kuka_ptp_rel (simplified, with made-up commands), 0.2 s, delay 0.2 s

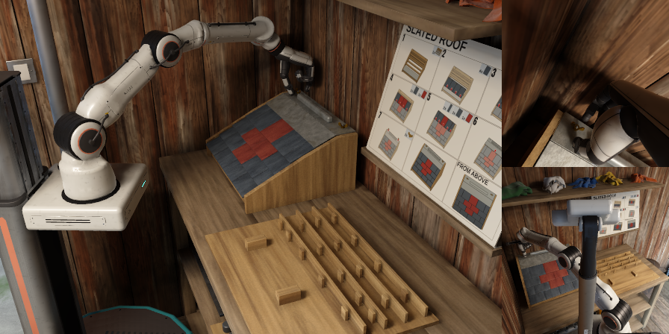R joints -48 52 46 -36 51 22, 677 617 235, 8 5 -100, 91 40 9, 22, tips 22 36 176, 22 98 178, 9 61 103, -14 57 89, -30 55 82. Torso joints 575. Base. Camera 689 -1356 928, -9 88 -46, 100 8 -4

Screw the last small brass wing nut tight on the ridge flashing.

PTP_REL {A1 -0.69, A2 -2.07, A3 4.58, A4 -5.66, A5 -2.65, A6 14.25}
GRIP(22.4)
SET_ring({ring_x 0.0, ring_y 0.2, ring_z 1.5})
